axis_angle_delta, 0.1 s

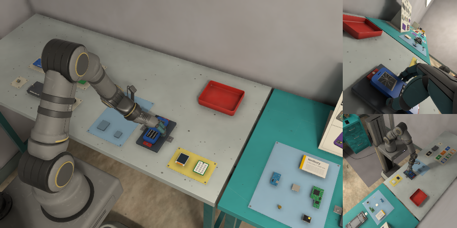R 437 -48 28, 22 -2 -98, 0 -100 2, 46, tips 13 11 104, 18 69 105, 3 70 105. Base. Camera -122 -498 962, 53 36 -77, 49 -87 -7

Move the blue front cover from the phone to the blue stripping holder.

position: 0.0 0.1 0.0; gripper: 2.9; thumb: 0.0 1.5 -0.2; index: 0.0 -1.0 -0.1; middle: 0.0 -0.5 -0.1
base: 0.0 0.0 0.0
